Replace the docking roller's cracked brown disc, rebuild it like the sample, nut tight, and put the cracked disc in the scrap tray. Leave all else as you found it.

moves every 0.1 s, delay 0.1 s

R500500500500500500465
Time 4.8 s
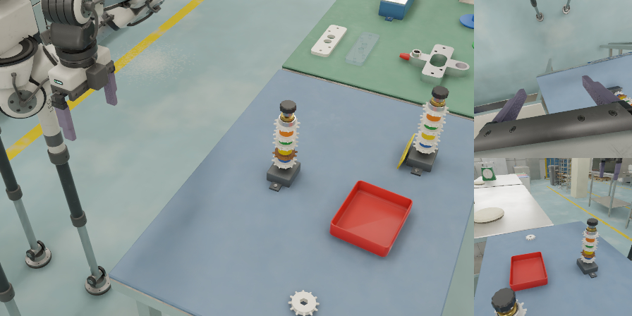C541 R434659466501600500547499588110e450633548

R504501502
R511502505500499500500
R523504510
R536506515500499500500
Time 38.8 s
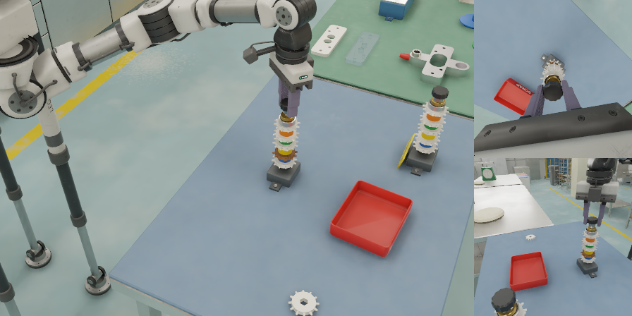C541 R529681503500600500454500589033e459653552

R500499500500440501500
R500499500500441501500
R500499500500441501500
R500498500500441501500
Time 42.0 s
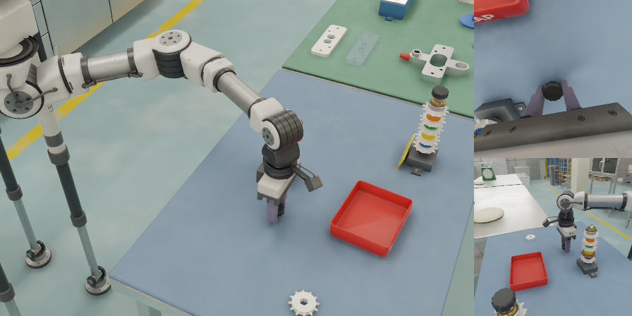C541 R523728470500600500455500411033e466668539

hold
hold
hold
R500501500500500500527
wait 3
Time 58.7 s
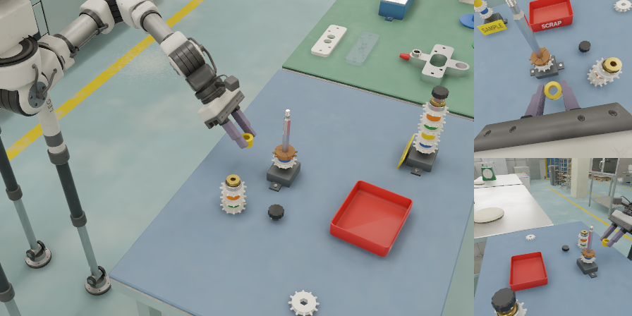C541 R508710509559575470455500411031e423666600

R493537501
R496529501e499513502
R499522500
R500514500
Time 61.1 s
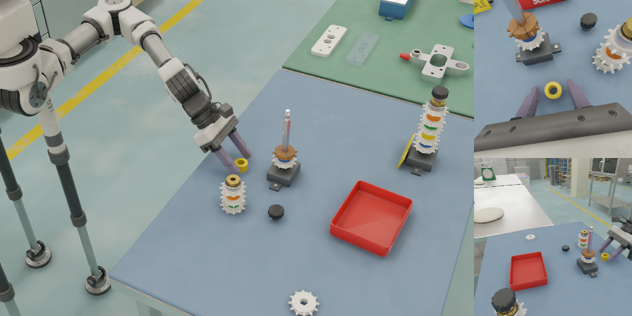C541 R505725510559575470455500411054e421675602

R510468501
R521467499
R528467497
R528467497
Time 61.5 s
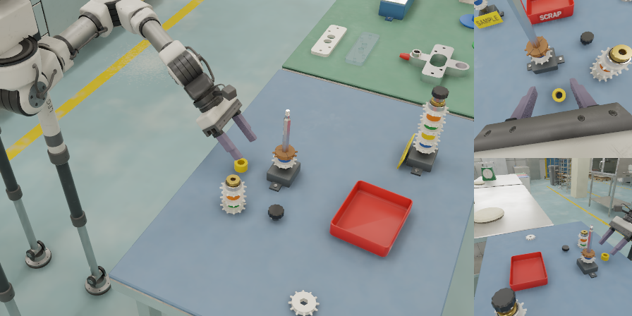C541 R509713510559575470455500411072e422668601

R522474498
R515484499
R507493499
R502497500
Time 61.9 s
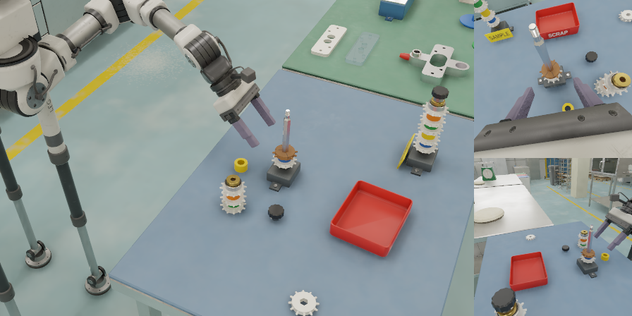C541 R518702509559575470454500411078e427664597

hold
hold
R504503498
R508506496
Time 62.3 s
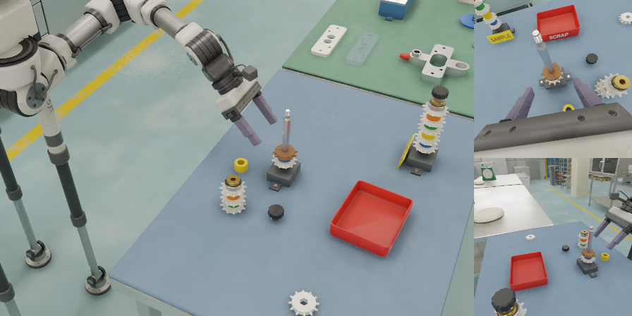C541 R519701509559575470455500411078e428663597

R514511493
R519514491
R522516489
R522515489
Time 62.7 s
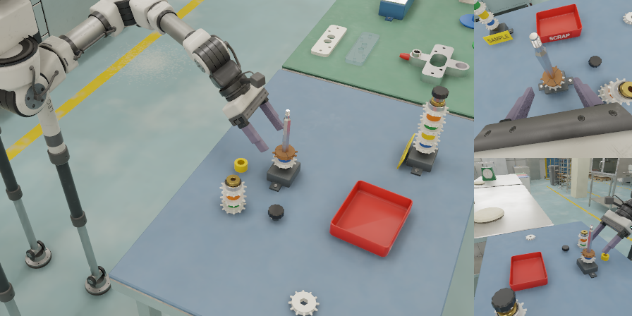C541 R524705507559575470455500411078e432665594

R516511492
R510507496500500500500
R505503498
hold
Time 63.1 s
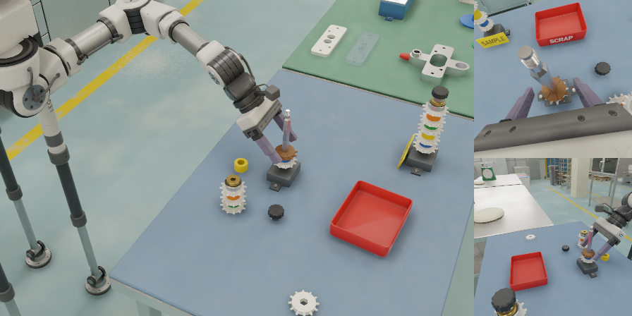C541 R530710503559575470454500411078e438668590

hold
R500500500500500500460
R500500500500500500460
R500500500500500500460
hold
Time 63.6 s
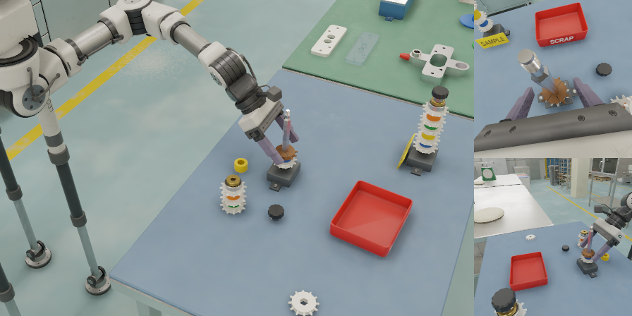C541 R531711503559575470454500411078e438668589

R500500500500500500460
R500500500500500500460
R499500499500500500490
R499500499500500500490
R499500499499500500490
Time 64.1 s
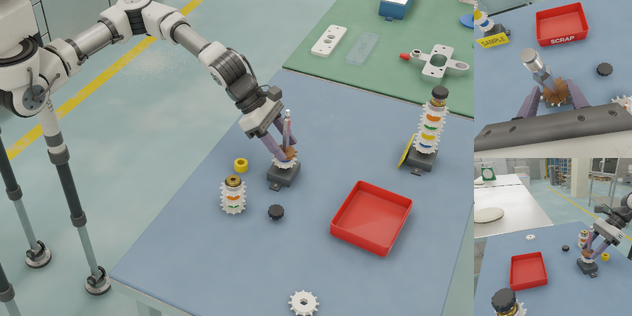C541 R531711503559575471455501411051e438668589

hold
hold
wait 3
R499492498
R500481499
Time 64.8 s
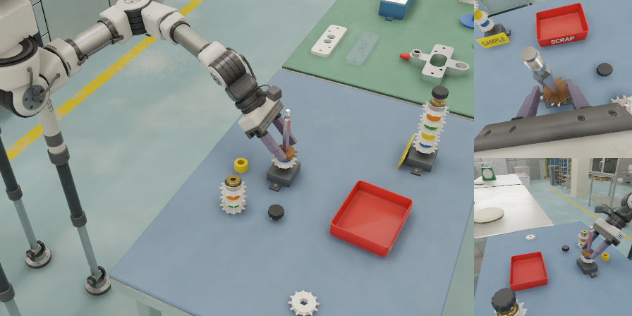C541 R531710503559575470455500411051e438669590

R500464499e499479496
R500452500
R500446500
R500448500
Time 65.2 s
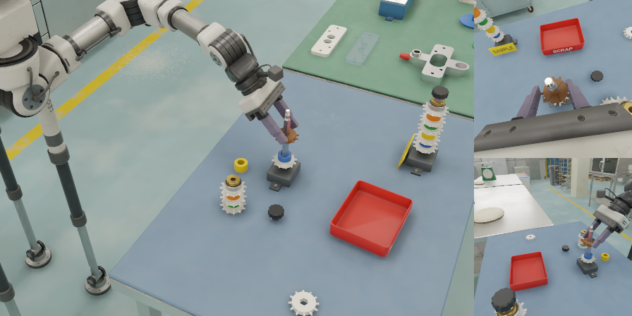C541 R531695503559575470455500411051e437662589

R500455500
R501464500
R506476496501498500500
R513486490501495500500
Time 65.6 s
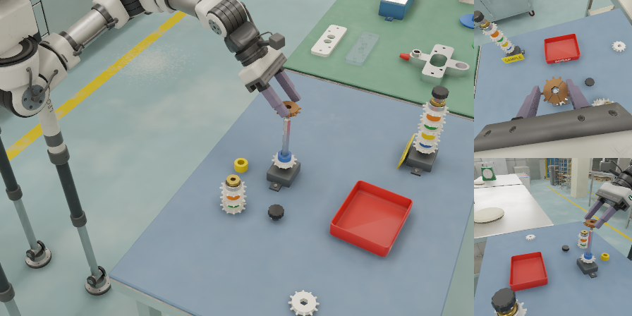C541 R532678503559575470455500411051e437654586

R525495479500492500500
R536499470500491500500
R544501464500490500500
R545502462500489500500
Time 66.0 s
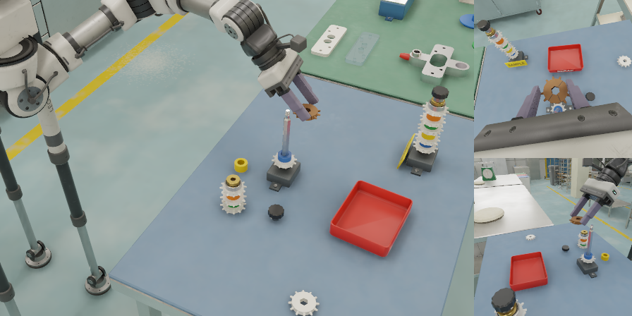C541 R543676494561576477464500407051e445649575

R543507464500489500500
R540514466500489499500
R535528471500489499500
R530541476500489499500
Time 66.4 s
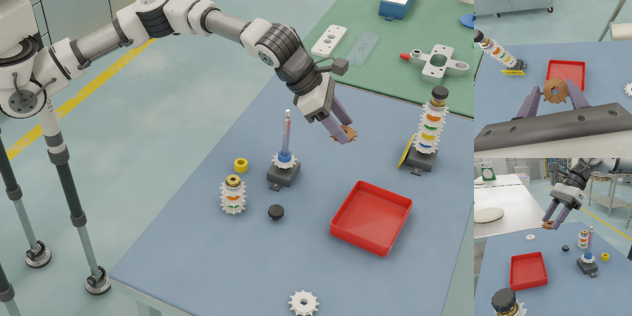C541 R560679479564576486479500402051e457650552

R527550479500489499500
R526552480500489500500
R525551480500489500500
R523549481501489500500
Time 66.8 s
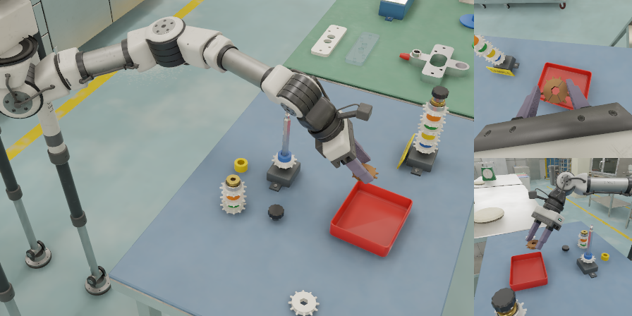C541 R570698471565576496494499400051e464658536

R518539485501492499500
R512526490500495499500
R506513496500497499500
hold
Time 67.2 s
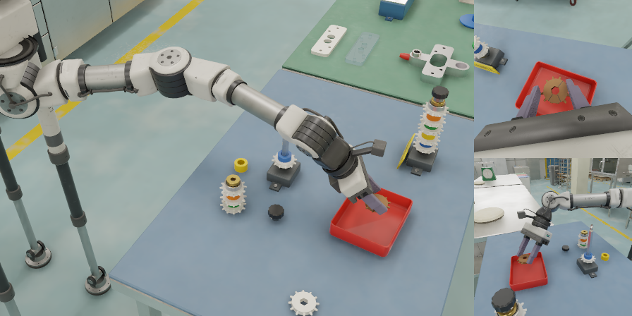C541 R577712465566575503504500400051e467668520

hold
hold
R502505501
R504512501
R506520501
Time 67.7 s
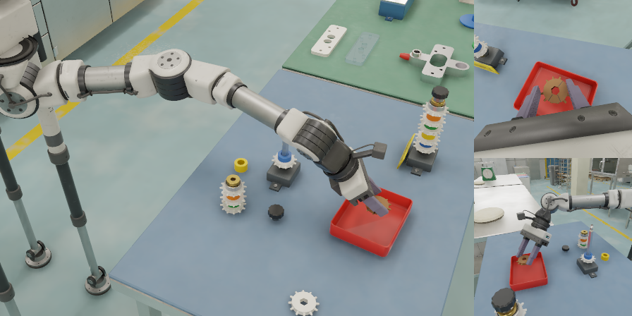C541 R577713465566575503505500400051e467669518

R506524501
R504525500
R501523500
R500516500
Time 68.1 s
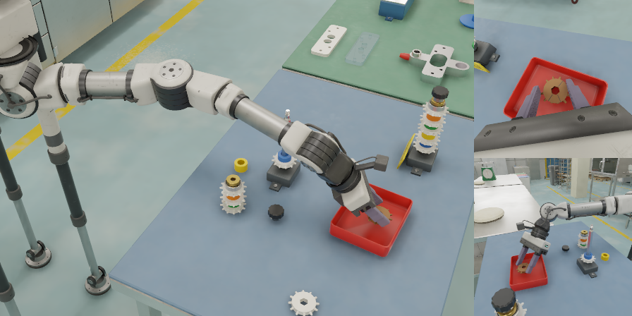C541 R580722465566575503505500400051e468674516

R500510500
R500504500
R499504500500500501500
hold
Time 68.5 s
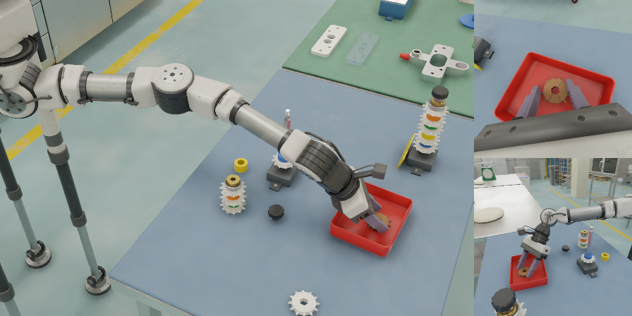C541 R580726465566575503505500400051e468676516

hold
R500502500
R500500500499500501514
hold
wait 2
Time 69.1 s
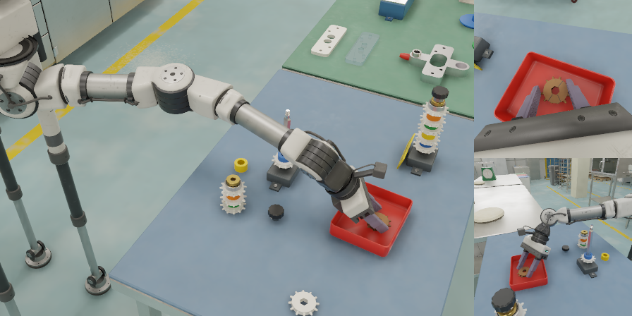C541 R580726465566575503505499400052e468676516

hold
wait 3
R499491500
R497482499
R492474495500502500500
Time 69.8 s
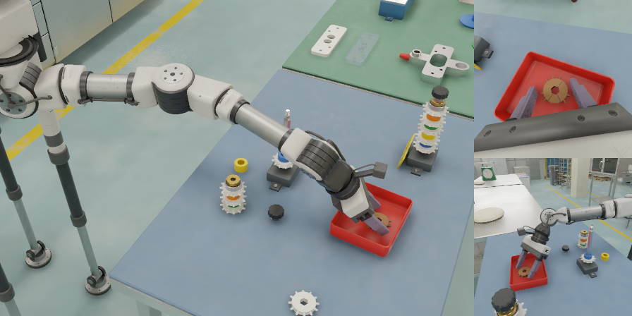C541 R580725465565576503505499400065e468676516

R486474488500504500513
R476480477500508500500
R467489465500512500500
R461494458500515500500
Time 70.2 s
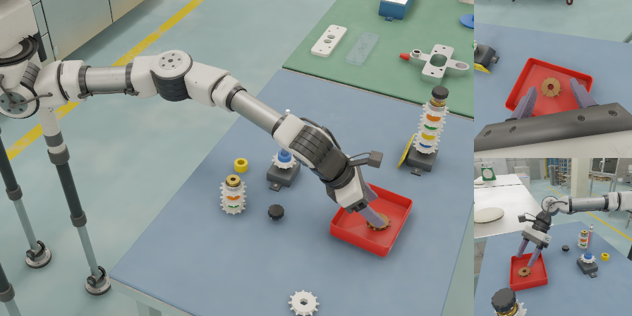C541 R574715461566575499499499400065e467669520

R459495456500516500500
R458496456500516500500
R458499456500516500500
R458503455500516501500
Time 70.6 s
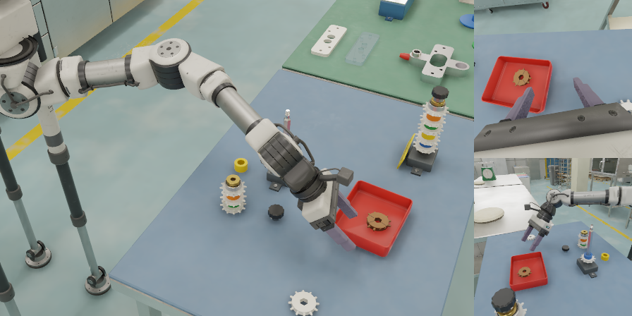C541 R558713443564575485478500403078e467665525

R458504455500516501500
R458505456500516500500
R461505460500515500500
R470505469500512500500
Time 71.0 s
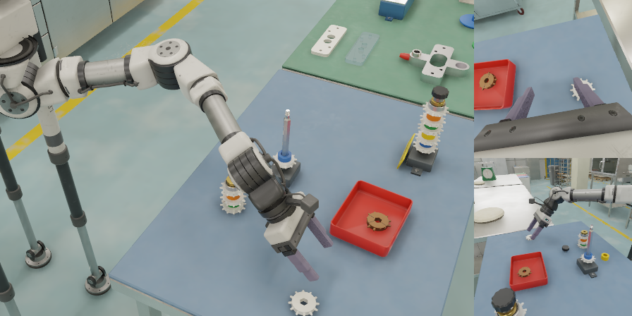C541 R540714425559575471456500410078e467665523

R480503479500508501500
R490501489
R497500496499501500500
R500500500
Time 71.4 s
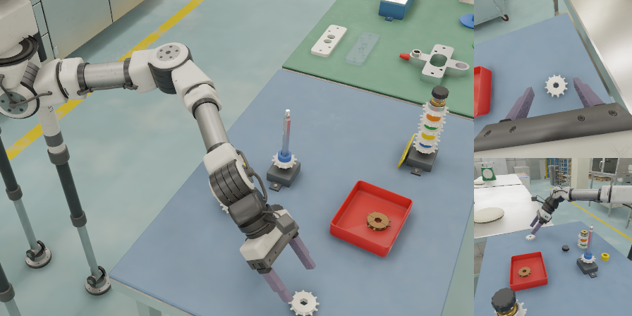C541 R531716415555576465446500416078e467666520

hold
R501501500
R502505499
R504511498
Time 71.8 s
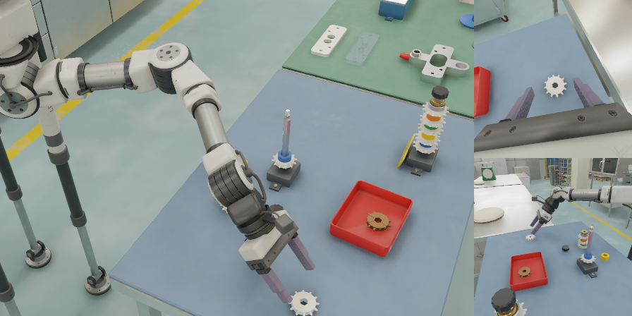C541 R531716415555575464446500416078e467666521

R508520495
R510525494
R508523494
R506515496
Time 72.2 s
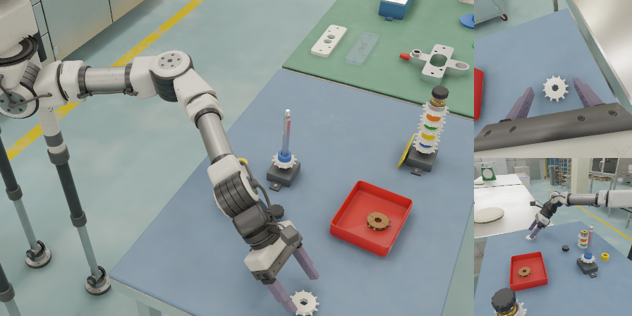C541 R534723414555575464446500416078e467671518

R503508498
hold
R500501500
R500500500500500500460
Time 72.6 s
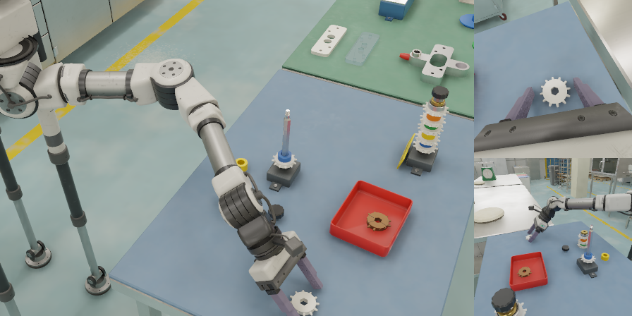C541 R536727413555575464446500416078e467673516

R500500500500500500460
R500500500500500500460
R500500500500500500460
R500500500500500500460
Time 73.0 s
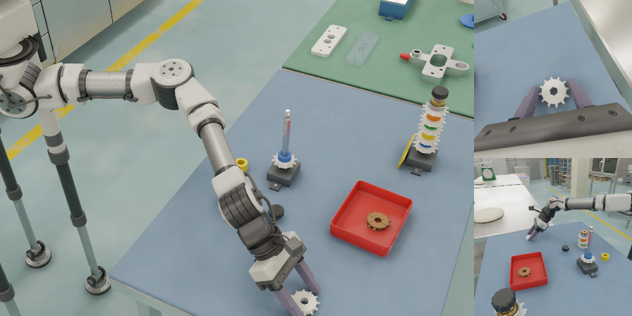C541 R536727413555575464446500416058e467673516

R500500500500500500490
R500500500500500500490
R500500500500500500490
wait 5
R500493500
R499485501
R498478508
R498476517
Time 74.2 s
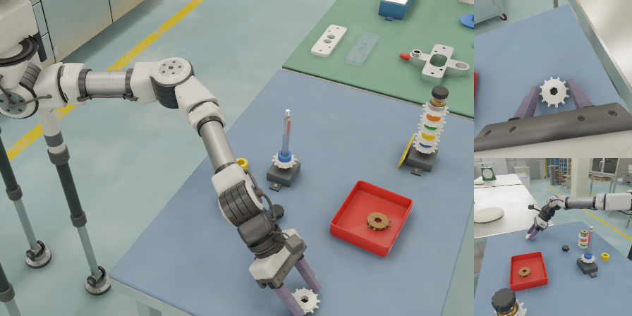C541 R536725413555575464446500416058e467672516

R497475530500499500500
R494473540
R493472546500498500500
R493472548e490477544
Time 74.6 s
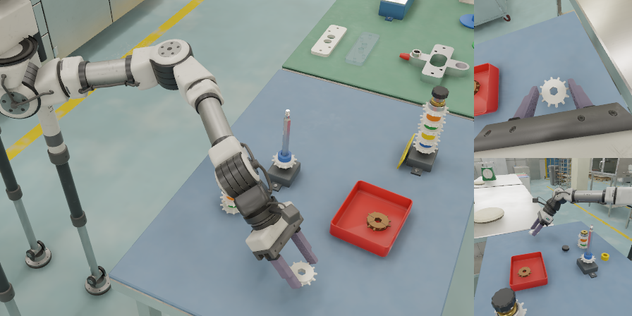C541 R534715423556575464446500416058e467665528

R493472548501498501500
R493472549
R493471548500499501500
R493472549500499500500
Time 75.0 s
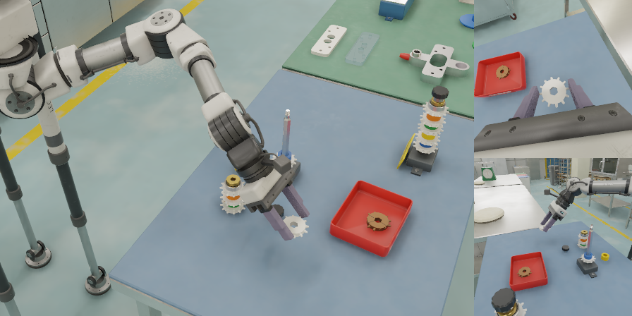C541 R531703443556575466449500414058e462657546

R493472548500498500500
R493472548
R493471548500498500500
R493471548e478499536
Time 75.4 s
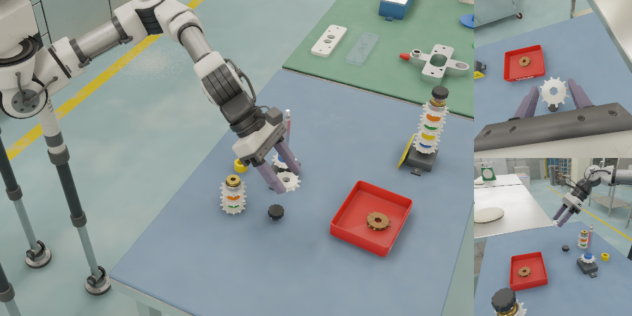C541 R528692463557575467450500413058e454651562

R493472548500498500500e481508534
R494473548
R494476548
R493480547500499500500
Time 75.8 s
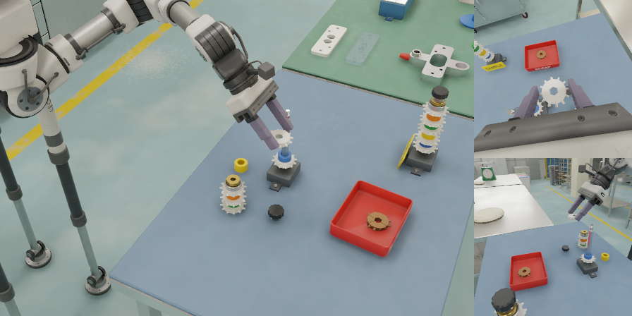C541 R525680482558575468452500412058e445652577

R493490547500498500500
R493499545
R495504536
R497504524500499500500
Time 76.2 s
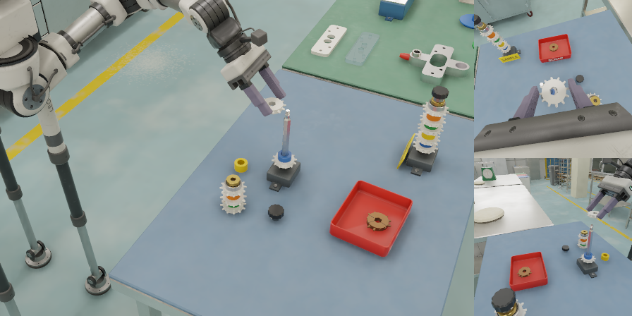C541 R522675501558575469454500411058e434653589

R498503511
R499502504
hold
R501500500
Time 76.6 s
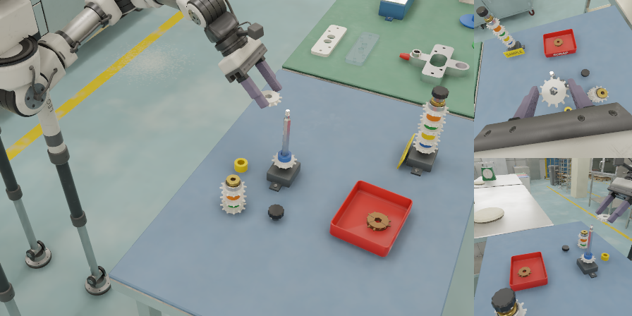C541 R521677508559575470454500411058e430655593

hold
R505500497
R510500494
R518501490
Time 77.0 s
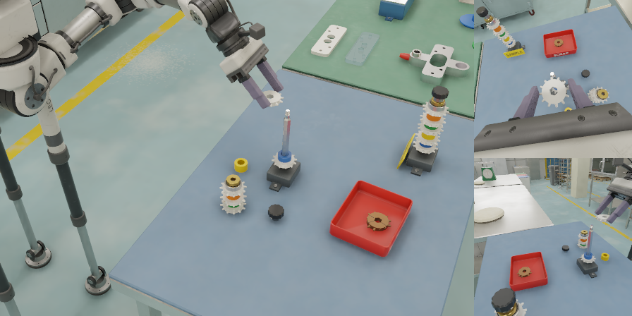C541 R522677507559575470455500411058e431655592

R523501488
R521502490
R514504493
R507508497500500500500
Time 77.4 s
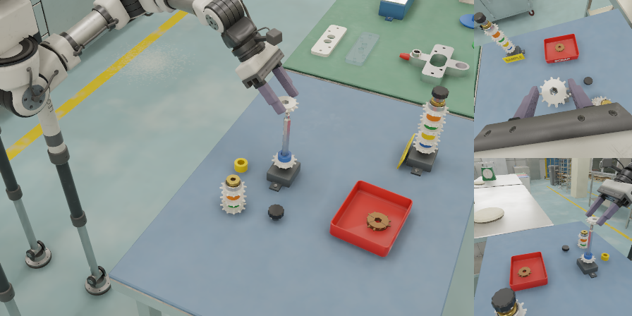C541 R530677503558575470454500411058e437655587

R502513499
R500517500
R499518500
R500519500
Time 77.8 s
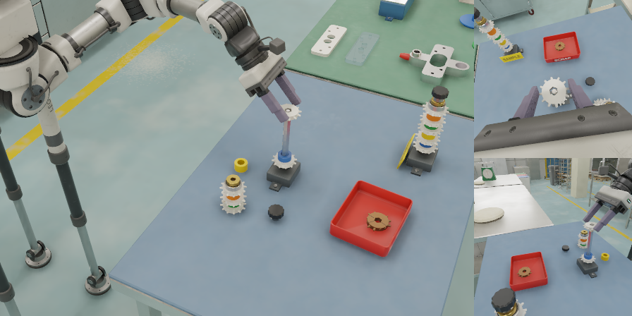C541 R531683503558575470454500411058e438657586

R500522500
R500528501
R500532500
R500537500
